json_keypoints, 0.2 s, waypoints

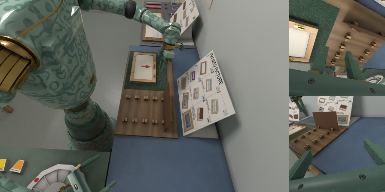R 276 -386 139, 72 67 -18, 68 -73 1, 110. L 495 161 181, -14 -30 -94, 19 -94 27, 36. Base. Camera 412 -511 799, -1 60 -80, 100 7 4
{"right": {"points": [189.4, -466.1, 160.2, 231.8, -338.3, 138.1, 320.3, -433.4, 139.3]}, "left": {"points": [511.9, 196.8, 294.1, 500.7, 134.8, 188.2, 489.8, 187.4, 173.2]}, "base": [0.0, 0.0, 0.000]}

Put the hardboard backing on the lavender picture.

{"right": {"points": [189.3, -466.0, 160.2, 231.6, -338.2, 138.2, 320.1, -433.3, 139.5]}, "left": {"points": [519.1, 170.1, 298.6, 503.0, 101.6, 197.4, 509.7, 153.1, 176.9]}}
